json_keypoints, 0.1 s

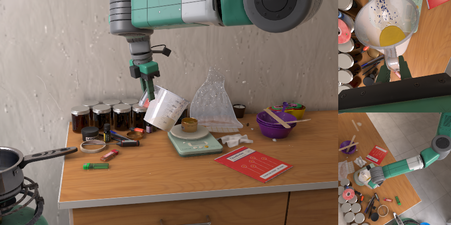R 595 167 200, 6 -17 -98, -92 -40 1, 21. Base. Camera -719 329 630, 92 -16 -35, -17 -99 2
{"arm": {"points": [586.9, 187.8, 318.4, 613.2, 175.2, 200.2, 576.1, 158.8, 200.7]}, "base": [0.0, 0.0, 0.000]}

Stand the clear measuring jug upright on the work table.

{"arm": {"points": [563.0, 219.4, 305.8, 581.3, 185.3, 191.8, 562.3, 179.2, 192.3]}}
